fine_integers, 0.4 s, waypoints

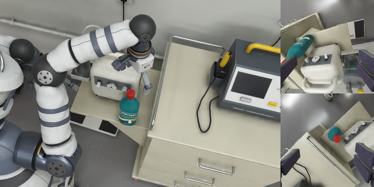R 289 -384 442, 0 0 -100, 70 72 0, 107. L 277 -122 327, 22 -29 -93, 34 92 -20, 115. Camera -163 -435 1132, 50 3 -86, 21 -97 9
28907,-38427,44179,11773,29117,-26,10658,27708,-12227,32740,4659,28160,-3641,11498

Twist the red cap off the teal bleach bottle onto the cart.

30327,-38019,41639,20551,23768,-39,9704,27216,-18681,25891,7879,24499,-6557,11202
